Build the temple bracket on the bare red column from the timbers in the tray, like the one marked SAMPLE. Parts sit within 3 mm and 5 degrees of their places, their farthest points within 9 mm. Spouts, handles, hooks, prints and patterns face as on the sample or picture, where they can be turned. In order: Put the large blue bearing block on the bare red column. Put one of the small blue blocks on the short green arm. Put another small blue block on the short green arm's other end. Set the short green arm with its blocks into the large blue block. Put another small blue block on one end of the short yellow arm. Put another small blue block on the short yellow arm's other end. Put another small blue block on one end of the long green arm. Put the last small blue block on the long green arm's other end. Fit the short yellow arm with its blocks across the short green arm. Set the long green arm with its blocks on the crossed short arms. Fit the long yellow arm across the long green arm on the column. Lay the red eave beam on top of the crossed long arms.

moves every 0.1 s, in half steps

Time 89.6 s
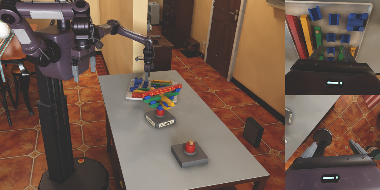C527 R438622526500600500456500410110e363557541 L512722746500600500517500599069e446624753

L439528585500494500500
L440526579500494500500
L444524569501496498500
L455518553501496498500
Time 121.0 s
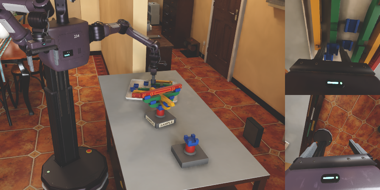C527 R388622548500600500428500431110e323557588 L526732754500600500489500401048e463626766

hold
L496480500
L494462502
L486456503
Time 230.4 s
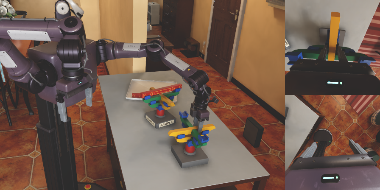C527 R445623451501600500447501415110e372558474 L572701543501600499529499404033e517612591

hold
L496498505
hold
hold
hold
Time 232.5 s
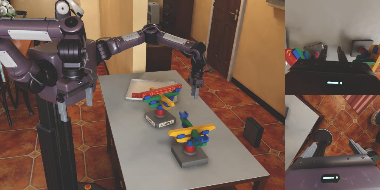C527 R445623451501600500447501415110e372558474 L578687609500600499517499401033e510604639

L500510604500506500500
L498510604501506498500
L496512601502506499500
L494514603502506501500
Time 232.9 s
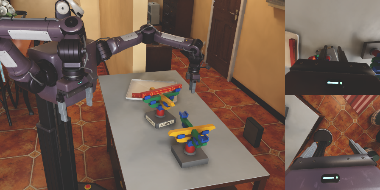C527 R445622451501600500447501415110e372558474 L578691633500600499512499401033e506607648

L492516602500506500500
L488520603500506500500e489526522
L482522599502506501500
L476526599502506499500
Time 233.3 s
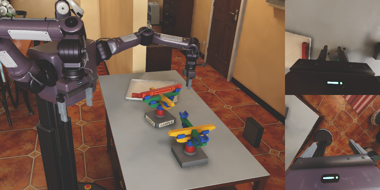C527 R445623451501600500447501415110e372558474 L576695656500600499507499400033e504612653

L469528595501506498500
L462534591500506500500e484528524
L455540585500508500500e482532526
L449544579502508501500e474528530
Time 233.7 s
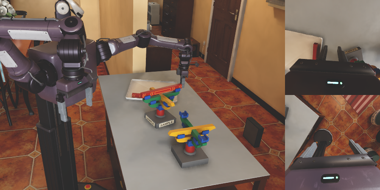C527 R445622451501600500447501415110e372558474 L569704676500600499502499400033e499617660

L441544572502506499500
L433544563501506498500
L424544556500508500500
L418542550500508500500e439518544
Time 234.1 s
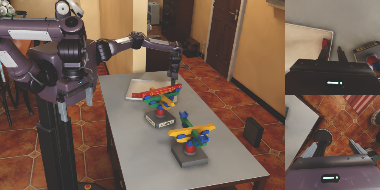C527 R445622451501600500447501415110e372558474 L555714691500600499496499400033e487623670

L411540544500506500500e431508542
L409538537500506500500e430504537
L412536530500506500500
L419532526500504500500
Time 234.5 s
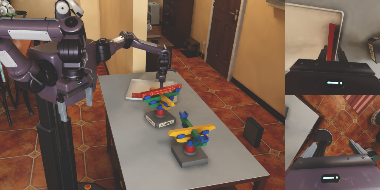C527 R445623451501600500447501415110e372558474 L536723700500600500491500400033e471625678

L440528517500504500500
L462524509
L480518502
L489512501
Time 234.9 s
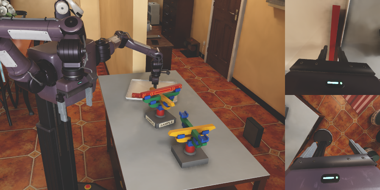C527 R445623451501600500447501415110e372558474 L526729703500600500490500401033e465625681

L496506501
L496504501
hold
hold
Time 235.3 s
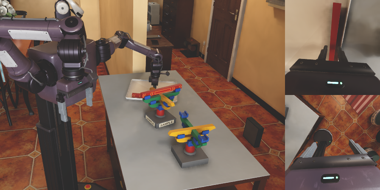C527 R445622451501600500447501415110e372558474 L526731703500600500490499401033e465625680

hold
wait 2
L499496498
L497496495
hold
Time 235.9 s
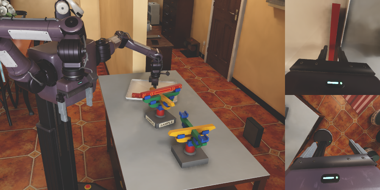C527 R445623451501600500447501415110e372558474 L526730702500600499490499401033e465625681

hold
hold
L498512499
L498526499
L498528499
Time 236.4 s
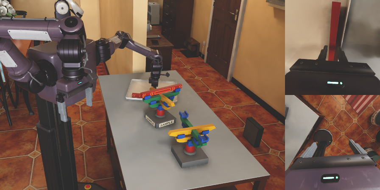C527 R445623451501600500447501415110e372558474 L526734703500600500490499401033e466626680

L496524499501500498500
L496518499e505508497
L496510501500500500467e506506495
L496504501e505506497
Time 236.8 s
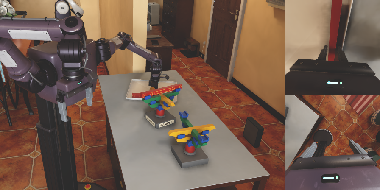C527 R445622451501600500447501415110e372558473 L526738703500600500490500401033e468627679

L496502499e503500497
Le502502499
hold
hold
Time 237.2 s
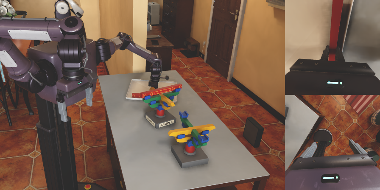C527 R445623451501600500447501415110e372558473 L526739703500600500490500401021e468628679

hold
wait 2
L498482499
L501462498500502500500
L509442497501506498500
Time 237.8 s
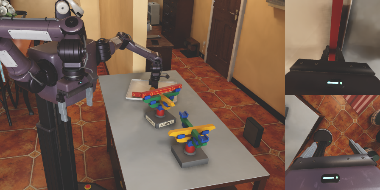C527 R445623451500600500447500415110e372558474 L526735703500600500489500401021e466627680

L522430488501512498500
L546436480500522500500
L568450470499532502500
L578462465501536502500
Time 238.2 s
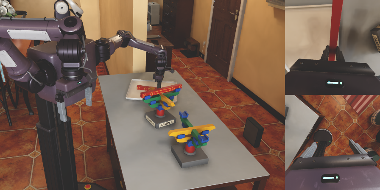C527 R445622451501600500447501415110e372558473 L536722699500600499473499404021e471623678

L578468463502536501500
L573468459501536498500
L565464457501536498500
L561460452500536500500
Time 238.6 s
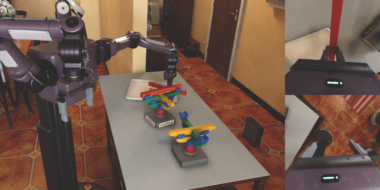C527 R445623451500600500447500415110e372558474 L553715690500600500447500415021e485622672

L558456447500536500500
L557454438500536500500
L554452431500536500500
L550450425500534500500e545482455
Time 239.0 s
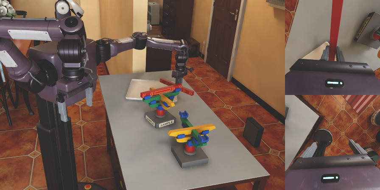C527 R445623451500600500447501415110e372558473 L567706676500600500425500434021e496621663

L544450417500534500500e543474456
L538452411500532500500e539474455
L532458407500528500500e535474454
L529462404500526500500e534474452
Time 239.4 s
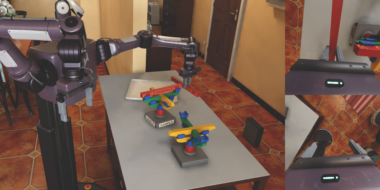C527 R445623451500600500447501415110e372558473 L576696657500600500411500454021e504616654

L526466401500524500500e532476449
L520472400500522500500e530480449
L516474398500520500500e526478447
L511476397500516500500
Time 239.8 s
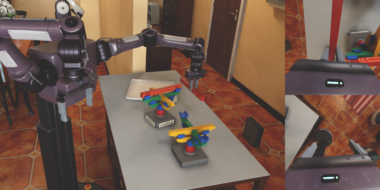C527 R445623451500600500447500415110e372558474 L582690635500600500405500470021e510610644

L505478393498514499500
L501482394498512499500
L497484394500510500500e520482441
L493484393500508500500e516478440
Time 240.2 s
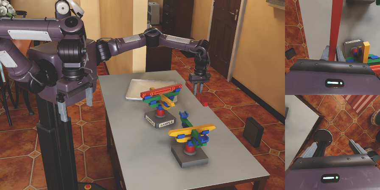C527 R445622451500600500447500415110e372558474 L583686611500600500402499479021e514607633

L491484393501506498500e513484443
L486486393e512484439
L480488394500502500500e511486436
L478488395e509492436
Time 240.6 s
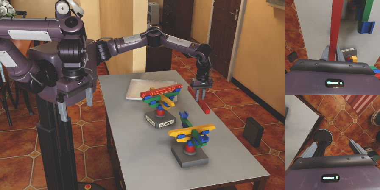C527 R445622451500600500447500415110e372558474 L581684587500600500402500482021e516603622

L475492396498498499500e508492433
L473492398498496499500e504492430
L470492399500496500500e502496425
L468494398500494500500e499498422
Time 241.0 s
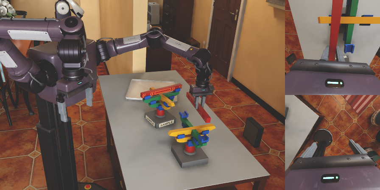C527 R445623451501600500447501415110e372558474 L576683564500600500402500479021e517601608

L466496398500494500500e493496420
L468498405500494500500e489500419
L469502415500492500500
L476506436
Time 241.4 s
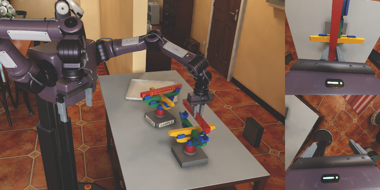C527 R445623451501600500447501415110e372558474 L570683543500600500403500474021e515601593

L483510459498496499500
L489512480
L494508494
L496504501
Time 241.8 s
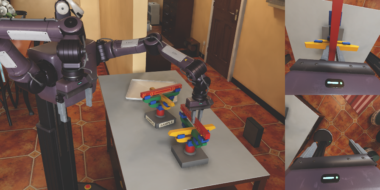C527 R445623451501600500447501415110e371558474 L567685536500600499404500472021e514603588

L495502503
hold
L497500503
hold
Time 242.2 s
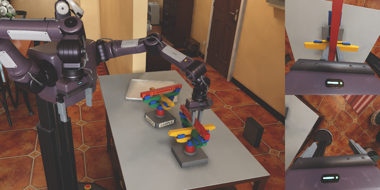C527 R445623451501600500447501415110e372558474 L567686536500600499404500472021e514603588

hold
hold
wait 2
L496498507
hold
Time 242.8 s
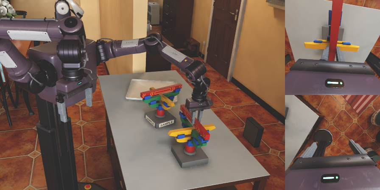C527 R445623451501600500447501415110e372558474 L567686536500600499404500472021e514603589

hold
hold
hold
L495498503502500499500
L494500505502498499500
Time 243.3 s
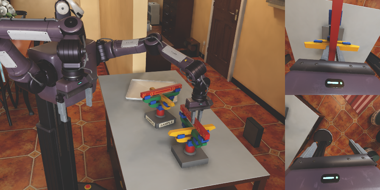C527 R445623451501600500447501415110e372558474 L567686536500600500404500472021e514603589

L494502505502498501500
L496506505
L497508503
L497506503
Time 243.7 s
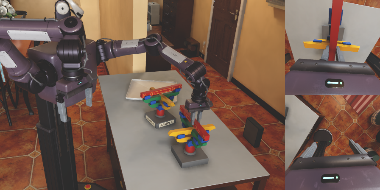C527 R445623451501600500447501415110e372558474 L567688537500600501404500471021e514604588

L497506503
L497506503
L497508503498500499500
L497508503
